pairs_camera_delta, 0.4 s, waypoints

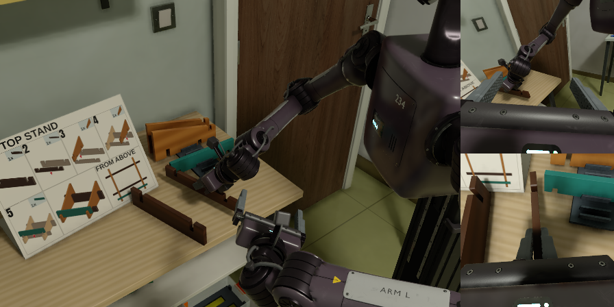R -88 87 1294, -58 29 76, 60 -47 65, 12. L 82 108 907, 13 -49 86, 93 35 6, 110. Base. Camera 904, 0 -81 -59

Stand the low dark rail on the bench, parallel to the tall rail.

R: position x=-11 y=+16 z=+23 rotation rx=+0.0 ry=-0.4 rz=-0.3 grip=-12 | L: position x=+0 y=+0 z=+0 rotation rx=+0.0 ry=+0.0 rz=+0.1 | base forward=+0 left=+0 turn_left=+0.0
